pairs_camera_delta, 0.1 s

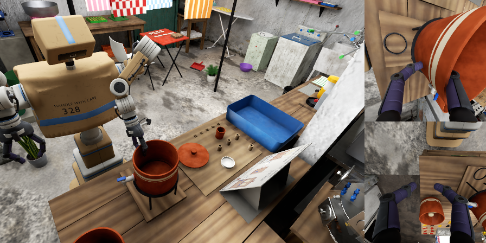R -547 127 701, -2 81 59, 79 -34 50, 37, tips 0 -27 146, 0 26 146. L -177 142 877, 23 89 38, 68 13 -72, 1, tips 0 7 146, 0 -11 145. Base. Camera 907, 9 -75 -65

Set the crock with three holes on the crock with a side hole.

R: position x=+0 y=+0 z=+0 grip=-1 thumb thumb_x=+0 thumb_y=+0 thumb_z=+0 index index_x=+0 index_y=+0 index_z=+0 | L: position x=+1 y=-2 z=-3 rotation rx=-4.7 ry=+3.1 rz=-4.2 grip=-1 thumb thumb_x=+0 thumb_y=-27 thumb_z=-17 index index_x=+0 index_y=+36 index_z=-24
